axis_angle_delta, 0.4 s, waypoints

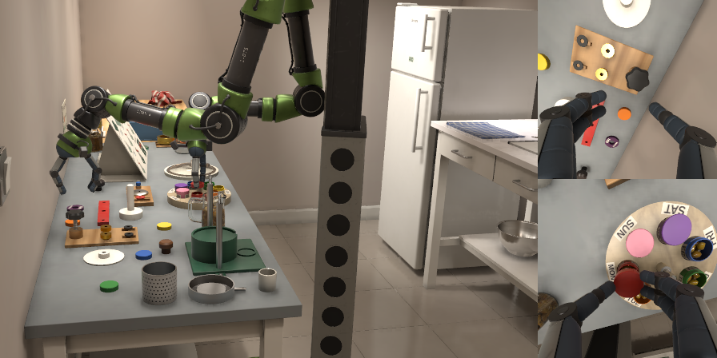R 328 -102 80, 0 0 -100, 10 -100 0, 32, tips 0 -25 144, 12 25 146, -12 24 146. L 579 220 141, -1 -2 -100, 82 58 -2, 58, tips 0 39 145, 12 -36 147, -12 -37 147. Base. Camera -129 1826 665, 12 -95 -28, -99 -13 3

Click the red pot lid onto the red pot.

right position: 0.0 0.0 -0.9; gripper: 1.7; thumb: 0.0 2.2 -0.8; index: 0.0 -1.9 -0.6; middle: 0.0 -1.9 -0.6
left position: 0.0 0.0 0.0; gripper: 5.8; thumb: 0.0 0.0 0.0; index: 0.0 -0.1 0.0; middle: 0.0 0.0 0.0
